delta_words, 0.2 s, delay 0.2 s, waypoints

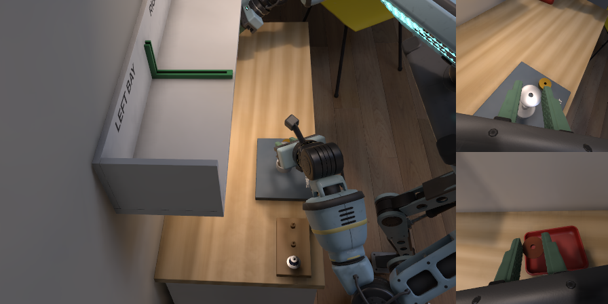R -57 927 1210, -76 63 -15, -19 0 98, 29. L 93 905 731, -27 62 74, 94 1 34, 29. Base. Camera 1020, -5 78 62, 100 6 0

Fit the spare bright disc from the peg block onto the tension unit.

R left 17 down 30 away 17 tipaway 0 close 6 L right 0 tipaway 0 close 5 B500500500
